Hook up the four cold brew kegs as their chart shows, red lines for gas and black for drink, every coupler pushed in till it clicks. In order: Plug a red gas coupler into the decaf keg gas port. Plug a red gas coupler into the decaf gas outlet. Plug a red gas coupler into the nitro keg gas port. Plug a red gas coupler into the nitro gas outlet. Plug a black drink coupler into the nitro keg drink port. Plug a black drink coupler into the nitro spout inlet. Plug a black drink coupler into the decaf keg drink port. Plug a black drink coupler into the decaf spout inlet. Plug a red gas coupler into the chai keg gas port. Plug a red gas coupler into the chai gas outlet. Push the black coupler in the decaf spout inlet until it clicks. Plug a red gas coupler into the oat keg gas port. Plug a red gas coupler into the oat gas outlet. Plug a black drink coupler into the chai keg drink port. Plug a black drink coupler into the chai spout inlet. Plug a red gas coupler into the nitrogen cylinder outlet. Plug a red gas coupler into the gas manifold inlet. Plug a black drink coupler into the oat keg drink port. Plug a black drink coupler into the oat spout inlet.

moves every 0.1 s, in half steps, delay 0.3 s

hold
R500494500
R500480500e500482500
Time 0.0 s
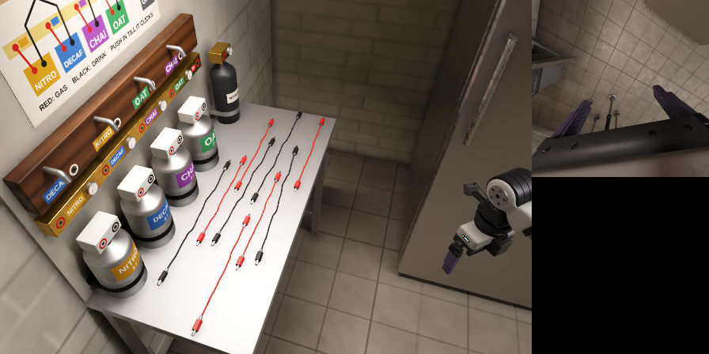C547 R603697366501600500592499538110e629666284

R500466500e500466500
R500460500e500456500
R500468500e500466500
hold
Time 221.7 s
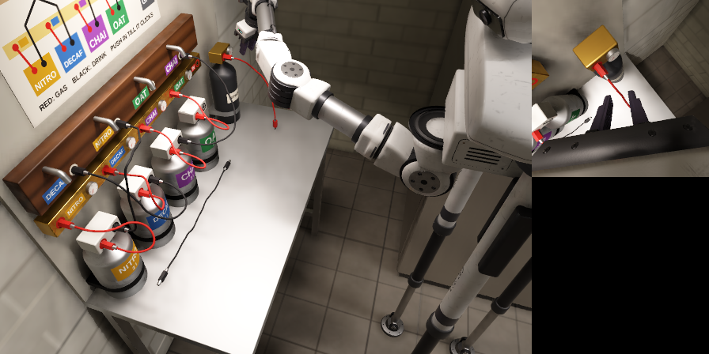C547 R477671552478592531574495567028e506636446

R537514489490538490500
R537514489490538490500
R539514490490538493500e503504507
R540514489490538493500
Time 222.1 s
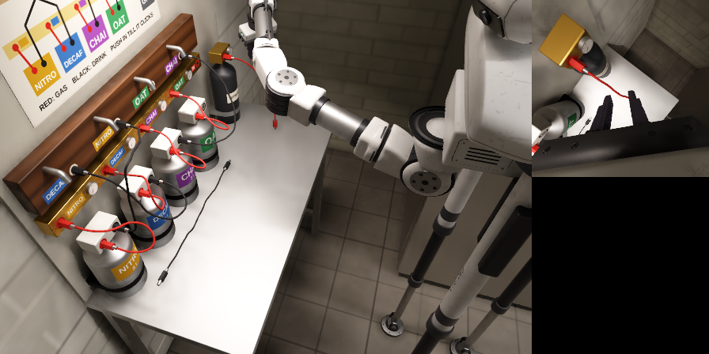C547 R485674550492595530589493545028e504639446

R538512488489538495500
R537514489487538494500
R536514491487538494500
R534516490486538495500
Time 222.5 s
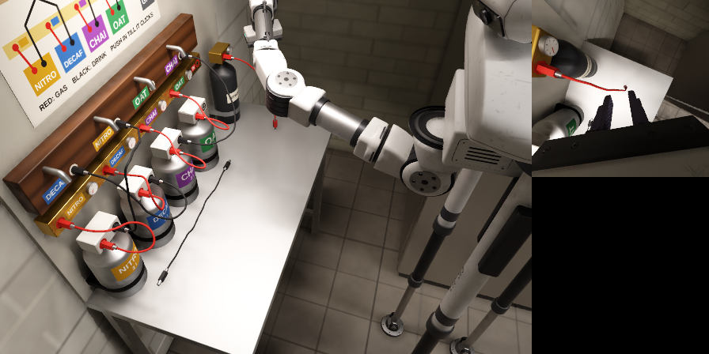C547 R492676547504597524597490521028e505640447

R531518490488538496500
R529522491487538498500
R525524493488536499500
R523526494488538499500
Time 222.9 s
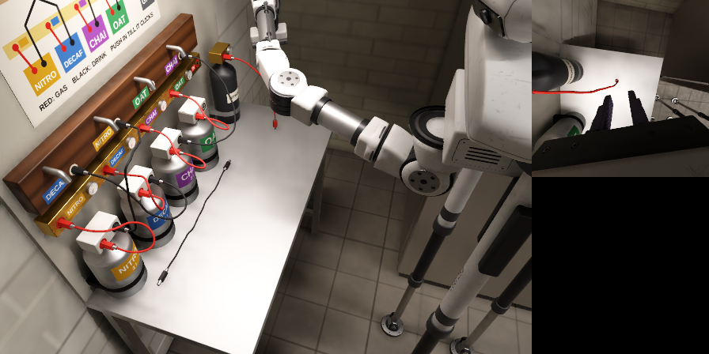C547 R499679545513598514599488495028e508642451

R521528495488538499500e521502529
R519530494487538501500
R518532495486538502500
R515534496486538502500
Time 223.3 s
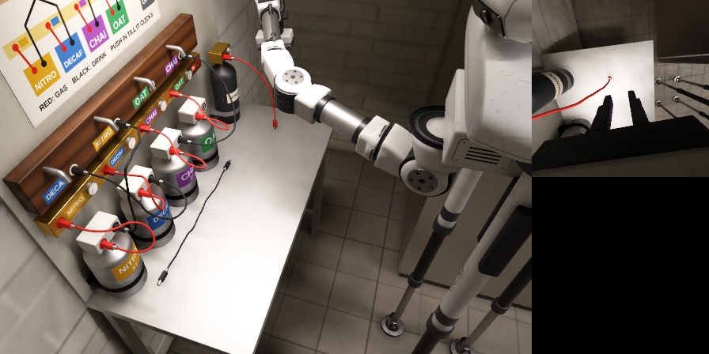C547 R504684544516599502594485471028e511644456

R514536498488538504500
R510538497488538504500
R510538497489538505500
R510538500489538505500
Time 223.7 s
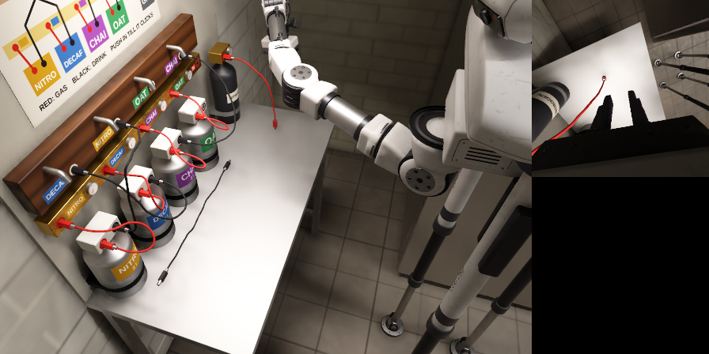C547 R508692543513598488582482446028e516645462

R510538500489538505500
R510540500488538506500
R510540497490538508500
R511538498491538509500e508508506
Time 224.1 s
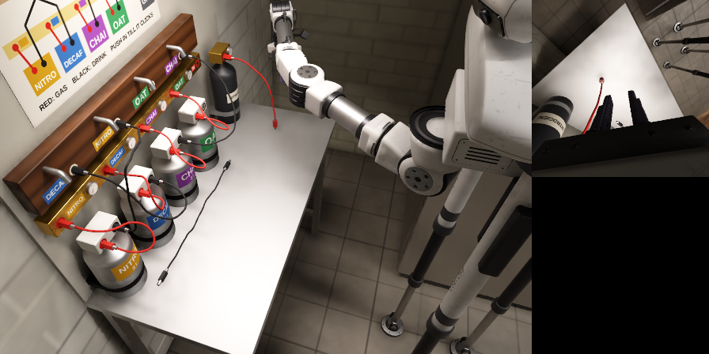C547 R510698543507598479568480429028e521649467

R511538498493538507500e507504507
R510538500491538509500e508510506
R508538499491538509500e505514503
R510536500493538510500
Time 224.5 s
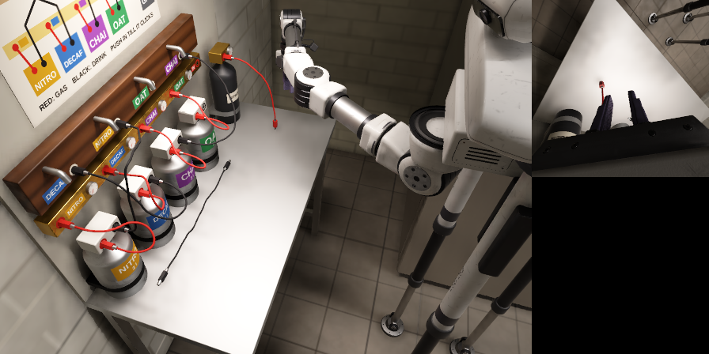C547 R512706542496596472548478415028e523651469

R510540497493538510500
R511538498494538508500
R510538497494538508500
R508534499496536509500
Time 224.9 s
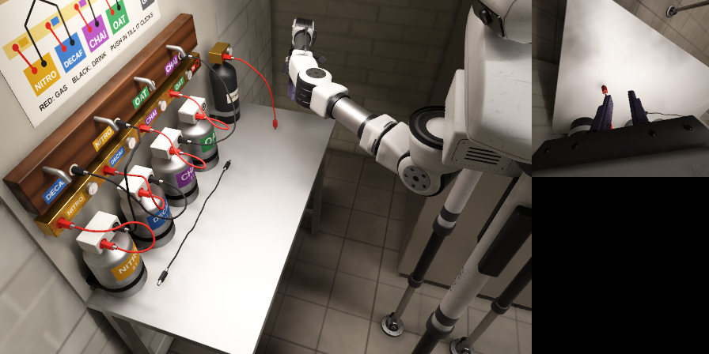C547 R514714542482594470526475407028e524654469

R507532500498530510500
R506522499498522506500
hold
R500502500
